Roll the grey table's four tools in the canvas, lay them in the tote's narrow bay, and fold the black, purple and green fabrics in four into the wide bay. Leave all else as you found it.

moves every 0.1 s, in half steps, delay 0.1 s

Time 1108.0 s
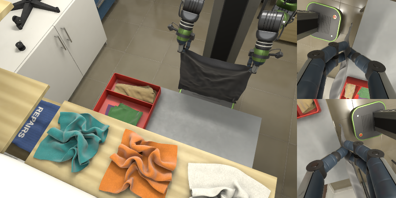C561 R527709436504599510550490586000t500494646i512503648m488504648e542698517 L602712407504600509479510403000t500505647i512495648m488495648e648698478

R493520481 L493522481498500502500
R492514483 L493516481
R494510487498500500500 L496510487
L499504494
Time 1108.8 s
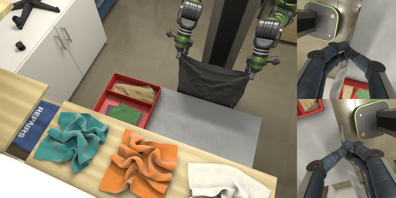C561 R525714431503600508550491586000t500494646i512503648m488504648e542698516 L600717402503600508479509403000t500505647i512495648m488495648e647698477

hold
hold
L500500502
hold
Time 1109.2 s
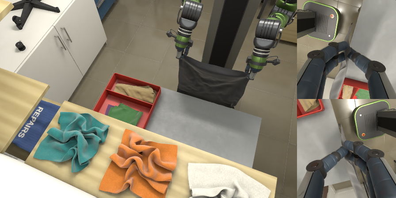C561 R525714431503600508550491586000t500494646i512503648m488504648e542698516 L600717402503600508479509403000t500505647i512495648m488495648e647698477

hold
hold
hold
hold
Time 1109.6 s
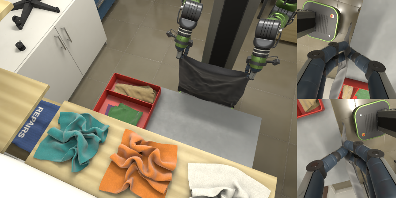C561 R525714431503600508550491586000t500494646i512503648m488504648e542698517 L600717402503600508479509403000t500505647i512495648m488495648e647698477

hold
hold
hold
hold
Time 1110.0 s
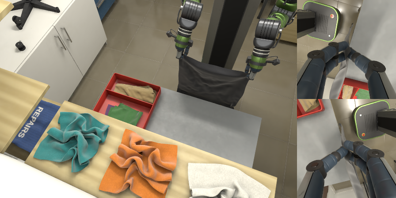C561 R525714431503600508550491586000t500494646i512503648m488504648e542698517 L600717402503600508479509403000t500505647i512495648m488495648e647698477

hold
hold
hold
hold
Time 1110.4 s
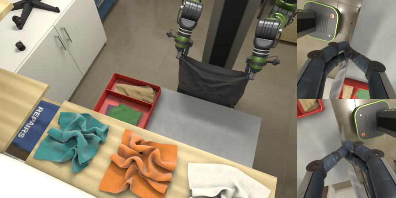C561 R525714431503600508550491586000t500494646i512503648m488504648e542698517 L600717402503600508479509403000t500505647i512495648m488495648e647698477

hold
hold
hold
hold
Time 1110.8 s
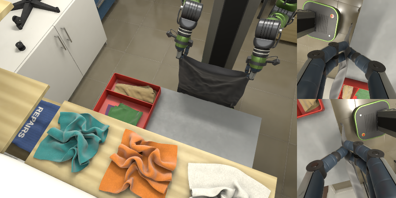C561 R525714431503600508550491586000t500494646i512503648m488504648e542698516 L600717402503600508479509403000t500505647i512495648m488495648e647698477

hold
hold
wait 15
B501500500
B508500500
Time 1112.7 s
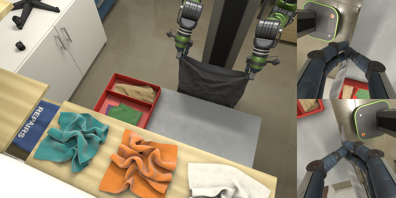C561 R525714431503600508550491586000t500494646i512503648m488504648e542698517 L600717402503600508479509403000t500505647i512495648m488495648e647698477

B521500501
B534499501
B543499501
B548499502
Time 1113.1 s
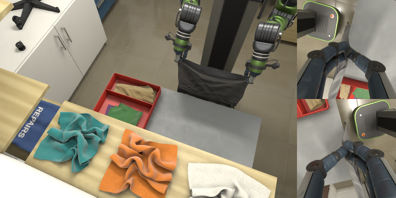C561 R522713423503600508550492586000t500494646i512503648m488504648e539698509 L597716394503600508479508403000t500505647i512495648m488495648e644698470

B548499502
B542499501
B532500501
B519500501
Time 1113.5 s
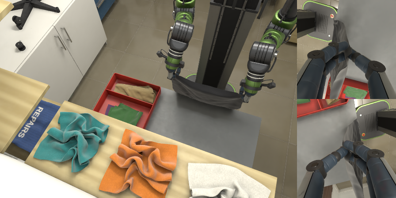C561 R514714402504600509550491586000t500494646i512503648m488504648e531698490 L589717373503600509480509403000t500505647i512495648m488495648e637698452

L506494513
hold
hold
hold
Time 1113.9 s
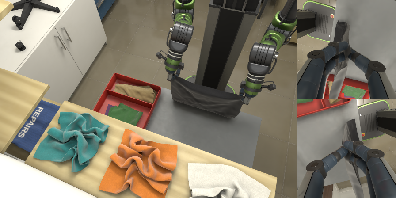C561 R514713401503600508550491586000t500494646i512503648m488504648e530698487 L589716373503600508480509402000t500505647i512495648m488495648e635698448

hold
hold
hold
hold
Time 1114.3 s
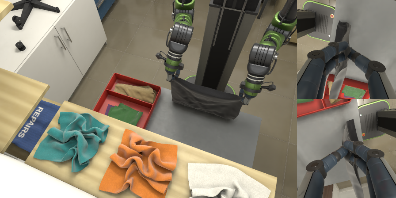C561 R514714400503600508550491586000t500494646i512503648m488504648e530698486 L588717372503600509480509402000t500505647i512495648m488495648e635698448

hold
hold
hold
hold
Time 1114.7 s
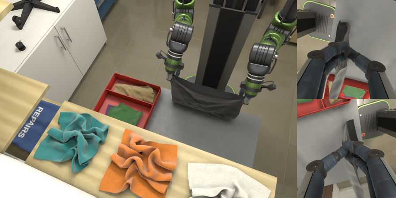C561 R514714401503600508550491586000t500494646i512503648m488504648e530698486 L589717372503600508480509402000t500505647i512495648m488495648e635698448

hold
hold
hold
hold
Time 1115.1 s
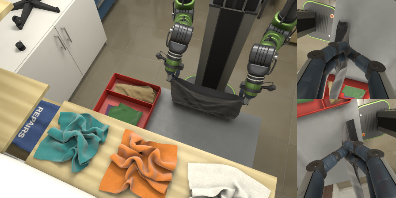C561 R514714400503600508550491586000t500494646i512503648m488504648e530698486 L588717372503600508480509402000t500505647i512495648m488495648e635698448

hold
hold
R499500496498500502500 L499500496498500502500
R496502489496500501500 L496502487496500501500
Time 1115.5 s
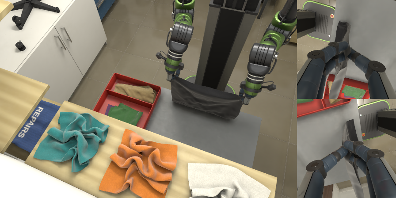C561 R514714400503600508550491586000t500494646i512503648m488504648e530698486 L588717372503600508480509402000t500505647i512495648m488495648e635698448

R493506481492500503500 L491504478492500503500
R490506474489500504500 L490506474490500502500
R488508470487500504500 L488508472487502504500
R488506470487502504500 L488508470487502504500
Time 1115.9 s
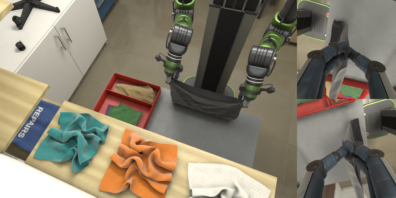C561 R512715396501600504550496587000t500494646i512503648m488504648e530698486 L587718368502600504480504402000t500505647i512495648m488495648e634698447

R488508470487502504500 L487506468487500504500
R488506470489500504500 L487506468489500504500
R487506468489500504500 L487506468489500504500
R487506468492500503500 L489506468491500505500
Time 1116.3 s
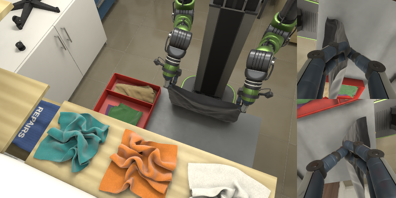C561 R510716390499600497550504586000t500494646i512503648m488504648e529698485 L584719362499600497479497402000t500505646i512495648m488495648e634698446

R487504468492500503500 L489506468492500503500
R489504468492500503500 L489504468492500503500
R489504468492500503500 L489504468492500503500
R489504468492500503500 L489504468492500503500
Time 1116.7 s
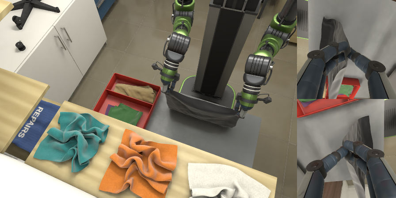C561 R507717384497600492550509586000t500494646i512503648m488504648e529698482 L582720356497600492479491403000t500504646i512495648m488495648e632698444

R489504468492500503500 L489504468492500503500
R489504468493500503500 L489504468492500503500
R488504470493500503500 L487504466493500503500
R488502470493500503500 L489504468493500503500
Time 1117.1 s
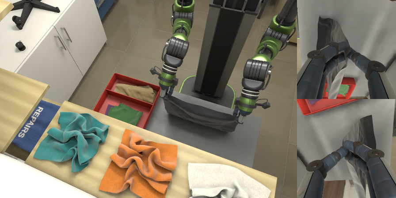C561 R505718378495599488550513586000t500494646i512503648m488504648e529698479 L579721349495599487479486403000t500504646i512495648m488495648e631698442

R490502474493500503500 L490502474493500503500
R493502481 L493500481
R497500492496500501500
hold
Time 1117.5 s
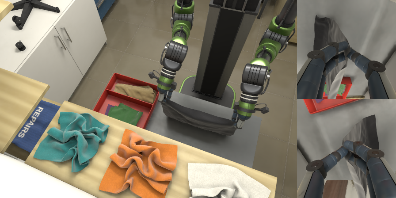C561 R503719373494599485550516585000t500494646i512503648m488504648e528698477 L577722344494599484480483404000t500504646i512495648m488495648e629698439

R500498502
hold
hold
hold
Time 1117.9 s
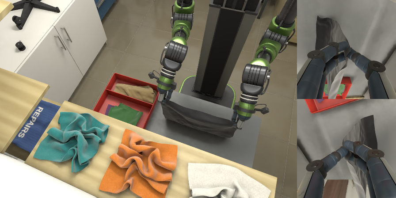C561 R503719373494598484550517585000t500494646i512503648m488504648e528698477 L577722344494599484480483404000t500504646i512495648m488495648e629698439

hold
hold
hold
hold
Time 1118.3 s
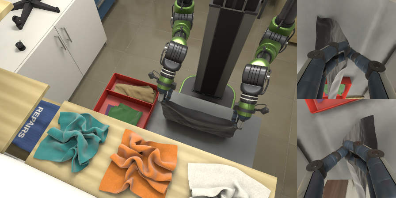C561 R503719373494598484550517585000t500494646i512503648m488504648e528698477 L577722344494599484480483404000t500504646i512495648m488495648e629698439

hold
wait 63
R500506498 L498506498498500500500
R497514492498500502500 L497514493496500501500
R496524485496500501500 L494524487496500501500
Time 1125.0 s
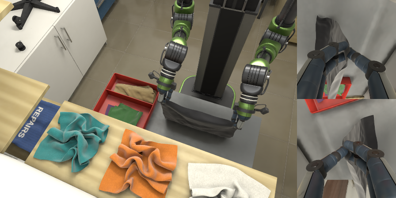C561 R503720373494598484550517585000t500494646i512503648m488504648e528698477 L577722344494598483480482404000t500504646i512495648m488495648e629698439

R493532481494500501500 L494530483493500503500
R493536479494500501500 L493534479493500503500
R491538478492500503500 L493536479493500503500
R491536478492500503500 L493534479493500503500
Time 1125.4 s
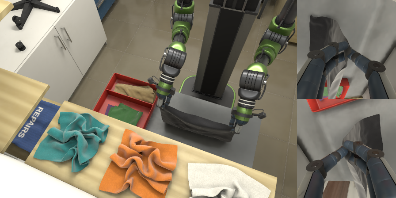C561 R501725369493598481549520584000t500494646i512503648m488504648e528698477 L576728340492598480480479404000t500504646i512495648m488495648e629698439

R491536478492500503500 L493534481492500503500
R493536479493500503500 L493534481492500503500
R493536479493500503500 L493536481
R493536477493500503500 L493534479493500503500
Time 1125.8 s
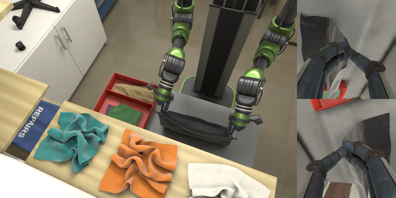C561 R499732364491597476549525584000t500494646i512503648m488504648e528698476 L574734336491597476480475405000t500504646i512495648m488495648e629698439

R491536476492500503500 L493534477492500503500
R491536476492500503500 L491532476492500503500
R491534476492500503500 L491532476493500503500
R491534476493500503500 L491532478493500503500
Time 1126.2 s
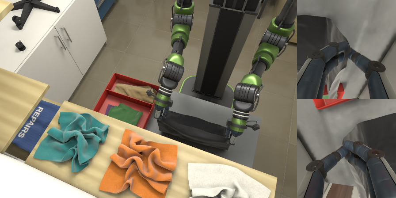C561 R498739360489596472549529582000t500494646i512503648m488504648e528698475 L572741332489595472481471406000t500504646i512495648m488495648e628698437

R491534476493500503500 L493532479493500503500
R493530481494500501500 L494528483494500501500
R496522487 L496520489
R500514500 L500514502496500501500
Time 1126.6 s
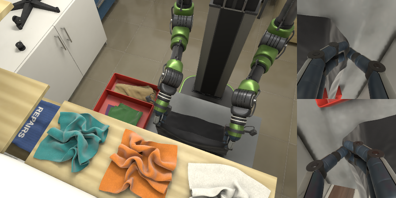C561 R496745356488594469548533581000t500494646i512504648m488504648e527698473 L571746328488594469481467407000t500504646i512495648m488495648e627698435

R504512513498500502500 L504510513
R508516525 L510514526
R513522532 L513518534
R513528536 L515524537
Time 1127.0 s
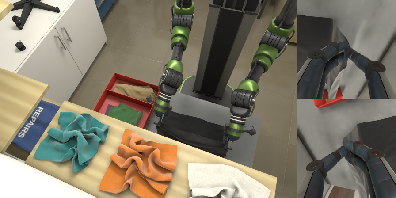C561 R497748357488594468548534581000t500494646i512504648m488504648e528698474 L572749330487594468481466408000t500504646i512495648m488495648e628698437

R513530534 L513526534
R511532532498498502500 L513530532498502500500
R512532530 L511530532
R512532530 L513532534498502500500
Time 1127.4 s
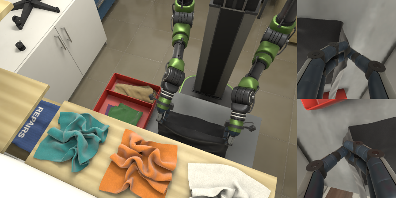C561 R499753363487594467547535581000t500494646i512504648m488504648e529698480 L574754336487594467481465408000t500504646i512495648m488495648e631698442

R512532530498498502500 L511530532498502500500
R511532532 L513532532498502500500
R513532532 L511530532
R514532530498498500500 L511532532498502500500
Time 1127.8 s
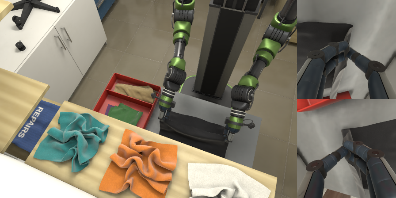C561 R501759368487593466546536581000t500494646i512504648m488504648e529698485 L576760341487593466479464409000t500504646i512495648m488495648e634698446

R512534530498498502500 L511530532
R512534530498496502500 L513532532496502499500
R511532532 L513532532496502501500
R511530532498498502500 L511532532496504501500
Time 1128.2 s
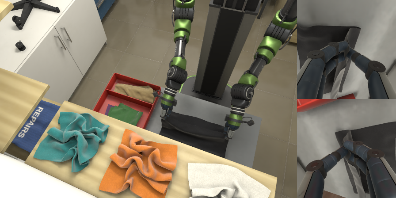C561 R503765373487593465545537581000t500494646i512504648m488504648e530698489 L578765346487593465478463410000t500504646i512495648m488495648e637698450

R511530532495498503500 L511532532496504501500
R513532532495496503500 L511530532496504501500
R513532532495496503500 L511532532496502501500
R511532532 L511530532496502499500
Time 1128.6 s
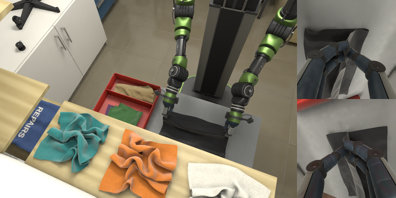C561 R505771379486592463543540581000t500494646i512504648m488504648e531698494 L580771352485592463477460411000t500504646i512495648m488495648e639698454

R511532532495496503500 L511532532494504499500
R512532530 L511532532
R513532532495496503500 L511532532494504501500
R511532532495496503500 L512532530494504501500
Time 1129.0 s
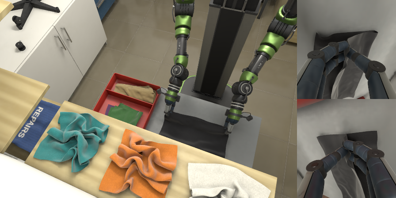C561 R507777384485591461540542581000t500494646i512503648m488504648e531697498 L582777357485591461475458413000t500504646i512495648m488495648e642697457

R512532530493496505500 L512532530492504501500
R508526525 L510526526
R507520519493498503500 L507520519494502501500
R504510511496498501500 L502510510
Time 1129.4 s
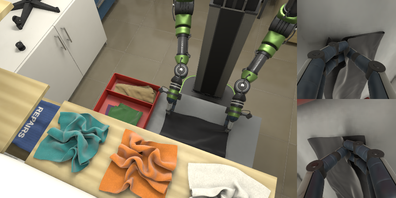C561 R509782389483589458538546581000t500494646i512503648m488504648e530697501 L584782362484589457473454415000t500504646i512495648m488495648e644697459

hold
hold
hold
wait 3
R500498500
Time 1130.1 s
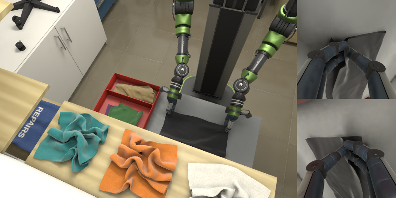C561 R510783389483588456537547580000t500494646i512503648m488504648e530697501 L584783362483588456473453416000t500504646i512495648m488495648e644697459

hold
hold
R500500500
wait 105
R499506504498500502500 L504504503498500502500
R501514506t500515493i500487494m500486494 L505508507496500501500t500484492i500513494m500513494
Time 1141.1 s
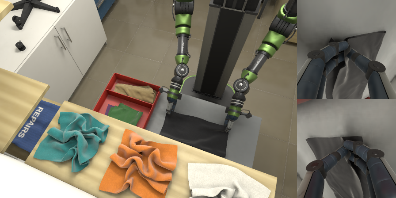C561 R510783389483588456537547580000t500494646i512503648m488504648e530697501 L584783362483588456473453416000t500504646i512495648m488495648e644697459

R502518510496500501500t500518490i500485492m500484492 L507514509496500501500t500481490i500515492m500516492
R504516511494500501500 L504514511496500501500i500516492
R502512510493500503500 L504512511493500503500
R503510508t500517491 L503508508t500482490
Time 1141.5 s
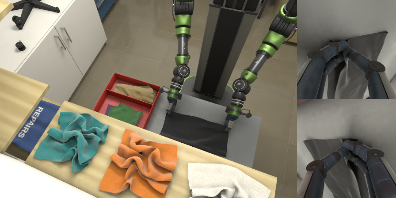C561 R510786391482587454536549579000t500495646i512503647m488504648e530697501 L585786364482587454474451417000t500504646i512495648m488495648e644696459

R503504507496500501500t500512494i500490495m500490495 L503506507t500488493i500511494m500511494
Rt500501497i500500497m500499497 Lt500499497i500502497m500501497
Rt500494500i500507499m500506499 Lt500507499i500495499m500495499
Rt500493500i500508499m500507499 L500498502t500508500i500494499m500494499
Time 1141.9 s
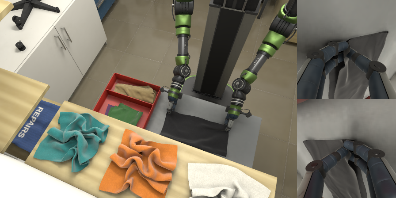C561 R510787391481586452536552578000t500494645i512504647m488505647e530697501 L586787364481586452474449418000t500505645i512494647m488494647e645696459

Rt500493501i500507500m500507500 Lt500508501m500495500
Rt500497500m500504500 Lt500504500m500497500
Ri500501500m500501500 Lt500501500i500499500
Rt500498500i500502500m500502500 Lt500502500i500497500m500497500
R500498502m500502500 L502498502
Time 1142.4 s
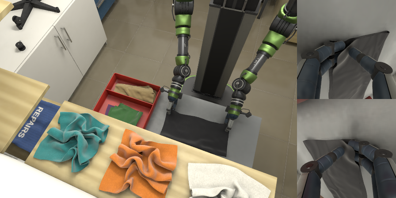C561 R510787391481586452536552578006t500488645i512511646m488511647e530697501 L586786364482586452474449418006t500512645i512489646m488489646e645696459

R500496502t500495500i500505500m500505500 L502496502t500505500i500495500m500495500
R500494502502500498500 L500494500
R500492500504500499500t500496500i500504500m500504500 L500492500502500498500t500504500i500496500m500496500
R500492502504500499500t500496500i500505500m500505500 L500492502504500499500t500504500i500495500m500496500
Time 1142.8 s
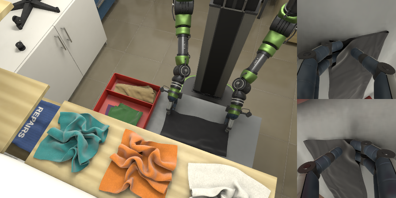C561 R510787391482586452536551578015t500483645i512515646m488515647e530697501 L586786364481586452474449418015t500517645i512485646m488484646e645696459

R501492504504500499500t500496500 L501492504506500499500t500504500m500496500
R503492508504500499500t500495500i500505500m500505500 L505492509504500499500t500505500i500495500m500495500
R504490511507500497500t500496500i500504500m500504500 L506490511505500497500t500504500m500496500
R504488513510500498500t500494500i500506500m500506500 L506490513508500497500t500506500i500494500m500493500
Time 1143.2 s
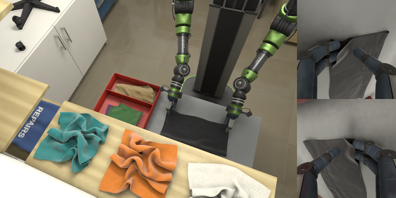C561 R510785392483588455537548580025t500478645i512520646m488520647e530696502 L586785365482588455474452416025t500522645i512480646m488480646e646696460

R504486513513502496500t500495500m500505500 L502488510513500496500m500495500
R506482511517502492500 L502486510517498494500
R508480511522502491500 L502482510519498493500
R507478505526502490500 L501480510521498493500
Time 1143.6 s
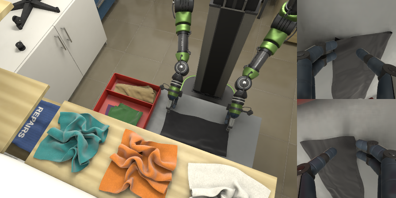C561 R511783394485592463539540583035t500473645i512525646m488525647e530696504 L587783367485591462473459413035t500527645i512475646m488474646e647696462

R507478497528504488500 L499482508524498491500
R503482480528504488500 L494484499525498492500
R499486467526504490500 L491486493525500492500
R494490457524506489500 L486488484525500492500
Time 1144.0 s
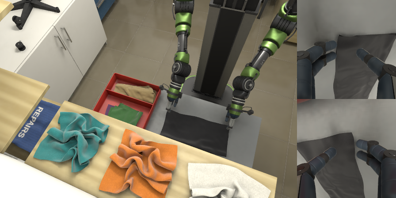C561 R512779393491597478543523587036t500473645i512525646m488526647e531697502 L587780368491596475473473408035t500527645i512474646m488474646e646696461

R493490452522506491500 L483490477525500492500
R493490452522508491500 L482490473525498492500
R493490452522506491500 L482490473525498492500
R494490461519506493500 L485490478522500491500
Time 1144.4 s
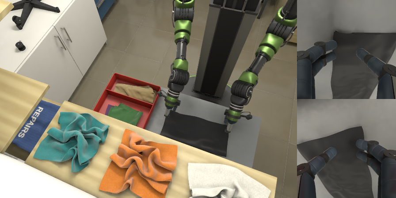C561 R511778385496600492548509587036t500473645i512525646m488526647e530698489 L584778364496599490472489405035t500527645i512474646m488474646e640698454

R494490471513504494500 L488492484517500492500
R498494484508502497500 L493494491
hold
hold
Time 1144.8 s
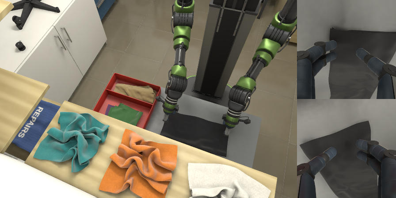C561 R510777380500600500550500587036t500473645i512525646m488526647e529698479 L582777361500600500472500404035t500527645i512474646m488474646e635698447

hold
R500498502
hold
hold
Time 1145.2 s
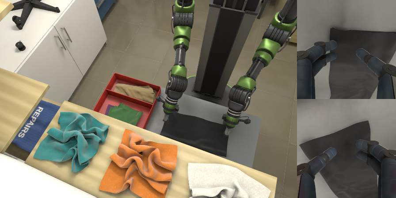C561 R510777380500600500550500587036t500473645i512525646m488526647e529698478 L582777361500600500472500404035t500527645i512474646m488474646e634698447

Re500510502 Le502510502
Re501522504 L502496502e503522505
Re501534508 Le503532507
R500496502e501540508 Le503540507
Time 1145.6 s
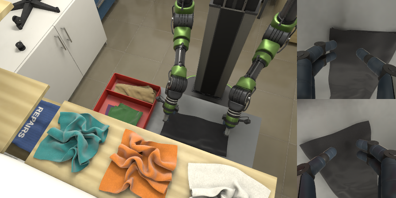C561 R510777380500600500550500587036t500473645i512525646m488526647e529700478 L582777361500600500472500404035t500527645i512474646m488474646e635700447

Re501544506 Le503544505
Re501546506 Le503546505
Re501546506 L500500502e501544504
Re499542504 Le502542502
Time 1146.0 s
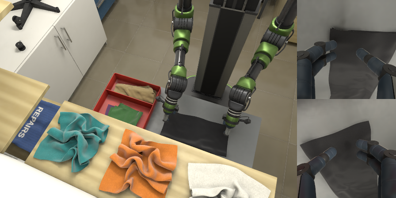C561 R510777380500600500550500587036t500473645i512525646m488526647e529707480 L582777361500600499472500404035t500527645i512474646m488474646e636707449

R502500502e500536502 Le500536500
Re500528500 Le500528500
L502500500
hold
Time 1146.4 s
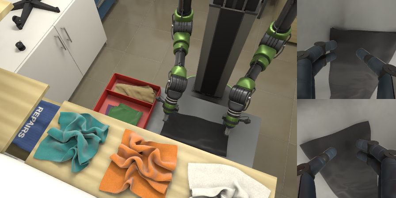C561 R510777380500600500550500587036t500473645i512525646m488526647e529714481 L582777361500600500472500404035t500527645i512474646m488474646e636714449

hold
L500500502
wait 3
R501502496502502498500 L500502502504500501500
R502506488505502497500 L499508504506500499500
